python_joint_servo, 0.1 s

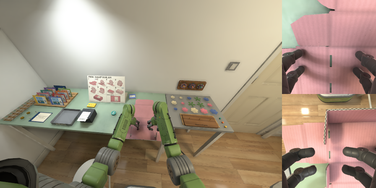R joints -14 0 46 64 124 143 48, 513 -89 84, 0 0 -100, 0 100 0, 46, tips 19 -31 131, 18 31 130, -18 31 131, -18 -31 131. L joints -10 4 42 53 141 116 -120, 553 119 18, 7 0 -100, -3 -100 0, 100, tips 18 58 146, 18 -58 147, -18 -58 147, -18 58 147. Torso joints 734. Base. Camera 112 6 789, 76 5 -65, 6 -100 0
right.servo_j([-0.245, 0.007, 0.808, 1.111, 2.162, 2.490, 0.841])
right.gripper.move(0.046)
right.move_thumb(0.019, -0.031, 0.131)
right.move_index(0.018, 0.031, 0.130)
right.move_middle(-0.018, 0.031, 0.131)
right.move_ring(-0.018, -0.031, 0.131)
left.servo_j([-0.170, 0.070, 0.727, 0.918, 2.456, 2.024, -2.102])
left.gripper.move(0.100)
left.move_thumb(0.018, 0.058, 0.146)
left.move_index(0.018, -0.058, 0.147)
left.move_middle(-0.018, -0.058, 0.147)
left.move_ring(-0.018, 0.058, 0.147)
torso.move(0.734)
base.move(0.000, 0.000, 0.000)

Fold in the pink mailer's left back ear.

right.servo_j([-0.244, 0.012, 0.808, 1.106, 2.162, 2.492, 0.837])
right.move_middle(-0.018, 0.031, 0.130)
right.move_ring(-0.018, -0.032, 0.131)
left.servo_j([-0.191, 0.069, 0.695, 0.913, 2.441, 1.975, -2.054])
left.move_thumb(0.018, 0.058, 0.147)
left.move_middle(-0.018, -0.057, 0.147)
left.move_ring(-0.018, 0.061, 0.148)
torso.move(0.733)
